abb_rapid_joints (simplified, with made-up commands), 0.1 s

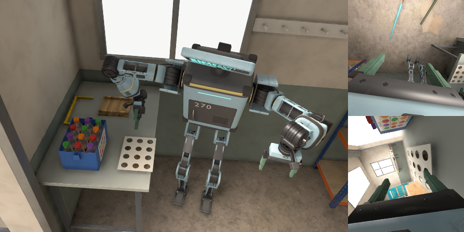R joints 148 75 121 132 83 95 57, 180 -419 109, 95 20 -25, -25 -5 -97, 90. L joints 123 45 -74 82 96 -115 40, 529 308 377, 0 0 -100, 0 -100 0, 110. Torso joints 454. Base. Camera 1318 17 1255, -74 -14 -66, -24 97 7
T_ROB_R: MoveAbsJ [147.6,74.5,121.3,131.6,83.2,94.9,56.9], v10, fine, tool0;
T_ROB_R: g_MoveTo 90.4;
T_ROB_L: MoveAbsJ [122.7,44.6,-74.4,82.5,96.0,-114.8,40.5], v10, fine, tool0;
T_ROB_L: g_MoveTo 110.0;
Set_torso [454.4];
Set_base [0.0,0.0,0.0];

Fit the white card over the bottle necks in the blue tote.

T_ROB_R: MoveAbsJ [148.3,80.3,125.3,127.2,83.8,88.7,57.4], v300, fine, tool0;
T_ROB_L: MoveAbsJ [122.7,44.6,-74.4,82.4,96.0,-114.8,40.4], v10, fine, tool0;
Set_base [-0.1,0.0,0.0];
